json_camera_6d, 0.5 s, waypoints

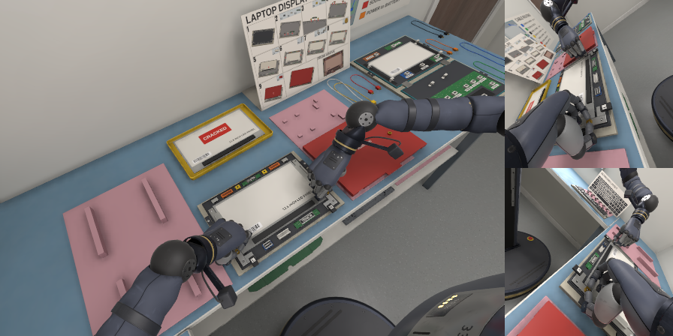R 194 69 714, 1 61 79, -70 57 -43, 0, tips 17 35 106, 19 56 107, 6 44 69, -10 40 61, -21 40 55. L -36 201 637, 8 54 84, -64 67 -37, 0, tips 17 -35 106, 18 -56 108, 7 -44 69, -10 -40 61, -21 -40 56. Base. Camera 634, -5 -58 -82
{"right": {"position": [0.194, 0.069, 0.714], "rotation": [0.715, 0.546, -0.436, -0.699, 0.572, -0.430], "gripper": 0.000, "thumb": [0.017, 0.035, 0.106], "index": [0.019, 0.056, 0.107], "middle": [0.006, 0.044, 0.069], "ring": [-0.010, 0.040, 0.061], "little": [-0.021, 0.040, 0.055]}, "left": {"position": [-0.036, 0.201, 0.637], "rotation": [0.762, 0.505, -0.406, -0.642, 0.671, -0.371], "gripper": 0.000, "thumb": [0.017, -0.035, 0.106], "index": [0.018, -0.056, 0.108], "middle": [0.007, -0.044, 0.069], "ring": [-0.010, -0.040, 0.061], "little": [-0.021, -0.040, 0.056]}, "base": [0.000, 0.000, 0.000]}

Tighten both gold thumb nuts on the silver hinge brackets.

{"right": {"position": [0.196, 0.070, 0.716], "rotation": [-0.005, 0.818, -0.575, -1.000, -0.005, 0.000], "gripper": 0.000, "thumb": [0.020, 0.048, 0.100], "index": [0.021, 0.046, 0.102], "middle": [0.006, 0.044, 0.064], "ring": [-0.010, 0.041, 0.057], "little": [-0.021, 0.040, 0.052]}, "left": {"position": [-0.034, 0.201, 0.637], "rotation": [0.062, 0.814, -0.577, -0.992, 0.115, 0.055], "gripper": 0.001, "thumb": [0.019, -0.045, 0.100], "index": [0.021, -0.046, 0.102], "middle": [0.007, -0.044, 0.064], "ring": [-0.010, -0.041, 0.058], "little": [-0.021, -0.041, 0.052]}, "base": [0.000, 0.000, 0.000]}
